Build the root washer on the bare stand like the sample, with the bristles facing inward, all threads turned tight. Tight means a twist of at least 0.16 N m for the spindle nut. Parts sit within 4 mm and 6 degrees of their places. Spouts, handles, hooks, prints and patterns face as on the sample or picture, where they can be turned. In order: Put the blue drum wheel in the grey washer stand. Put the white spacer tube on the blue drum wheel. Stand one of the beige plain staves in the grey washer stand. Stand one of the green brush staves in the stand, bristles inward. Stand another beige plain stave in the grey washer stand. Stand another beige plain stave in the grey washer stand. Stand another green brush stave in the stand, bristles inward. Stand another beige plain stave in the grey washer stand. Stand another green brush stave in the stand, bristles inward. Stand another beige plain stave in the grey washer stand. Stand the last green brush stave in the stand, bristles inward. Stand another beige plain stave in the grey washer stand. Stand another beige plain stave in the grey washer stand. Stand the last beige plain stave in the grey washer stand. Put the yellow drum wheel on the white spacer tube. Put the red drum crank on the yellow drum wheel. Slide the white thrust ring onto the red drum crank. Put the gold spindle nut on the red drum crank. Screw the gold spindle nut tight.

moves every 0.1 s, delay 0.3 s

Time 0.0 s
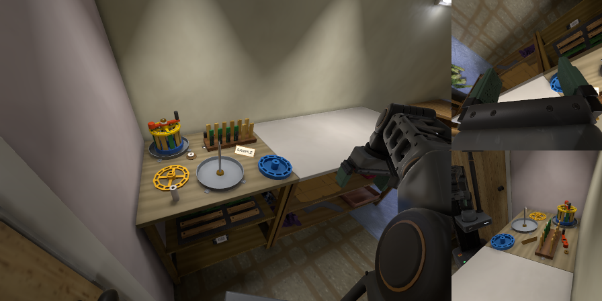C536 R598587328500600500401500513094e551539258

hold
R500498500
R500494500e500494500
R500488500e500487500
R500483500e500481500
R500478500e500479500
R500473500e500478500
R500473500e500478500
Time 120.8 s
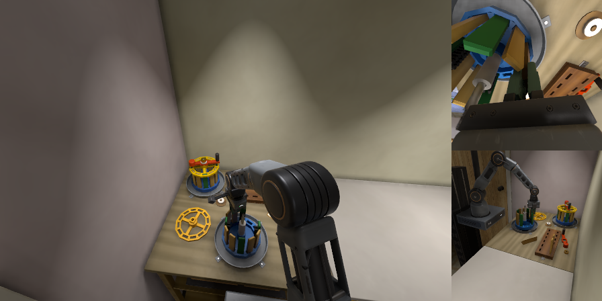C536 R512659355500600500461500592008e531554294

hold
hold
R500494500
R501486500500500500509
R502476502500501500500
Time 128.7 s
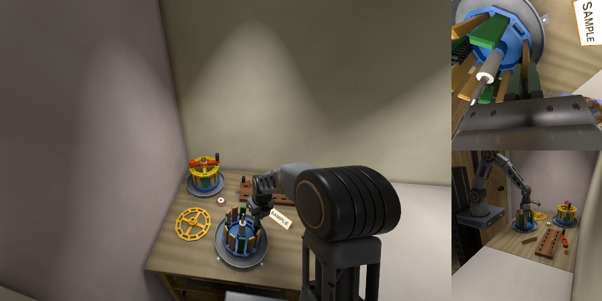C536 R535656345501600500593499537008e541547284

hold
hold
R500500500500500500511
hold
hold
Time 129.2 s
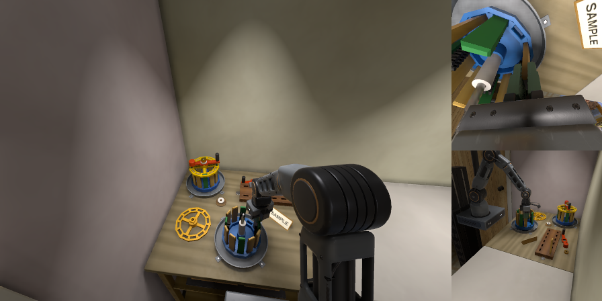C536 R535659345501600501593499537008e541548287

hold
hold
hold
hold
hold
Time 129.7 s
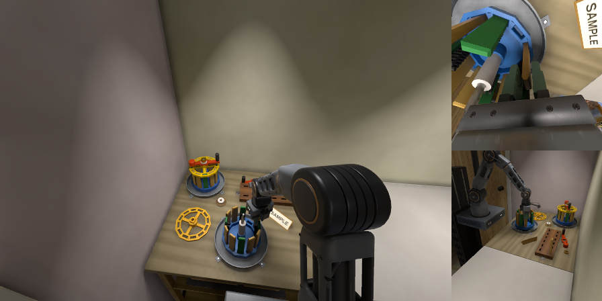C536 R535659345501600501593499537019e541548287

R500494500
R501487500500500500514
R502476502500499500500
R504469504500497500500
R511468511500493500500
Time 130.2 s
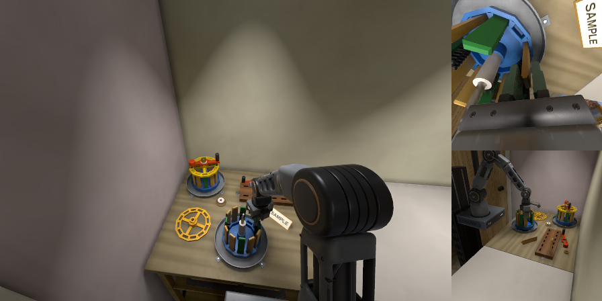C536 R535659345501600500593499537019e541548286

R519474518500490500500
R528484527500486500500
R534493533500483500500
R538498537500481499500
R540501538500481499500
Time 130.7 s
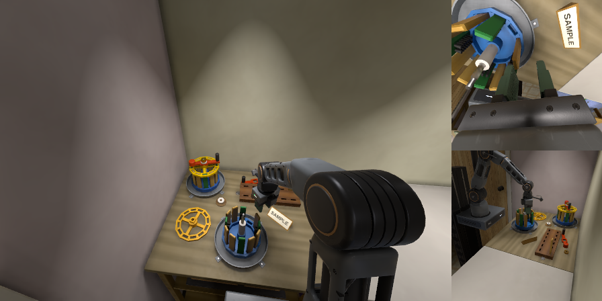C536 R540645350501600501589499546033e543545281

R540503539500480499500
R540505539501480500500
R540507539501480500500
R540508539501480499500
R540509539501480499500
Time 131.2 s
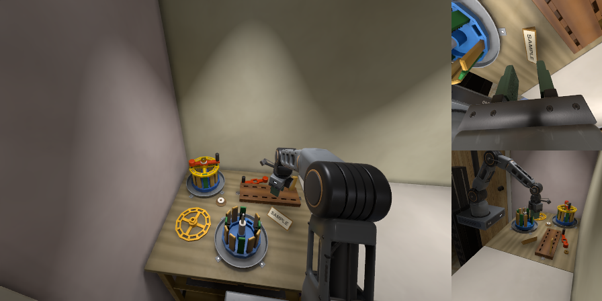C536 R561643371501600501566499575033e550553294

R540509539501480500500
R539509538500481500500
R537510538501482499500
R532511533501484499500
R526510526501487500500
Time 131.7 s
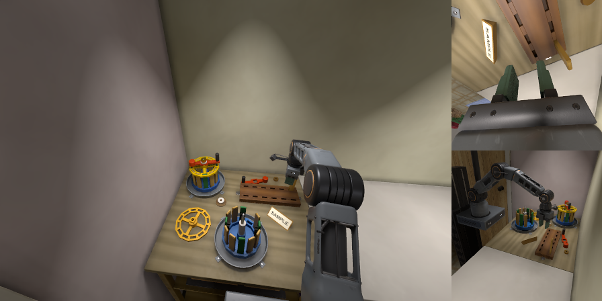C536 R580647388501600501539498592033e560569310

R517509517501491500500
R510507510501495500500
hold
hold
R500500501500500499500
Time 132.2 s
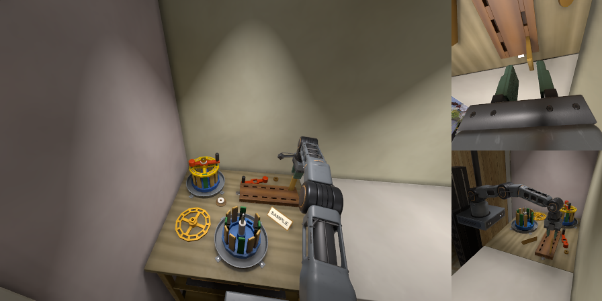C536 R596653404500600502513498599033e569597322

hold
hold
R499504500
R499509500
R499517500
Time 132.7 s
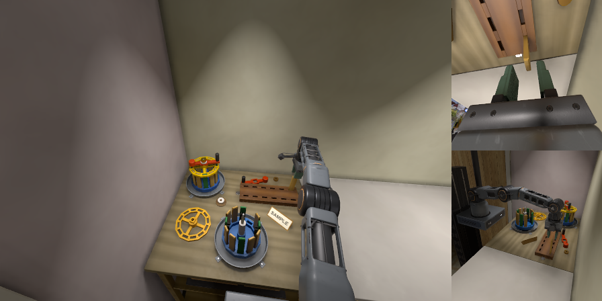C536 R597653404501600502512498599033e569601323

R500522500499500500467
R500520500
R500514501
R500506500
R500502500
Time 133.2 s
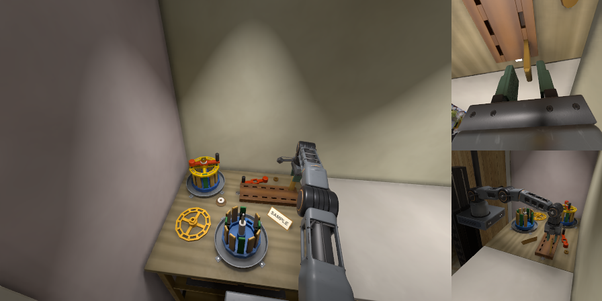C536 R597661404501600501512499599033e569603323

hold
hold
R500495500
R500489500
R500480500
